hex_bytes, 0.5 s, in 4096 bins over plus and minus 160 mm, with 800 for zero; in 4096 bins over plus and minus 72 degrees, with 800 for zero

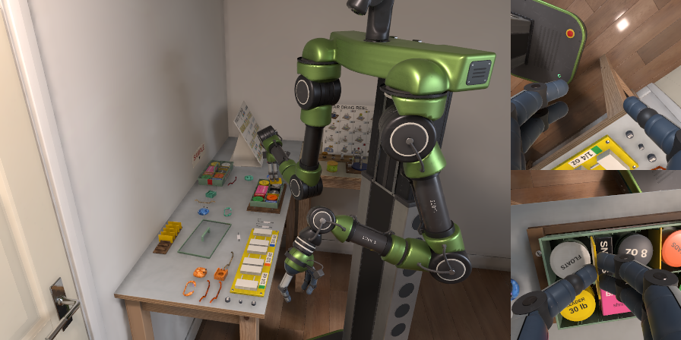R 88 813 1653, 12 98 -13, -20 -10 -97, 0, tips 0 -7 145, 12 7 147, -12 7 146. L 116 796 863, 0 100 0, -83 0 -56, 52, tips 0 35 145, 12 -34 147, -12 -34 147. Base. Camera 893, 0 42 91, 100 1 0

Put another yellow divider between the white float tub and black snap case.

7D87EE8587EA8077FEFFF8008008008007EE7F4800800800800800800800800800954800800800800800800800800800800800800
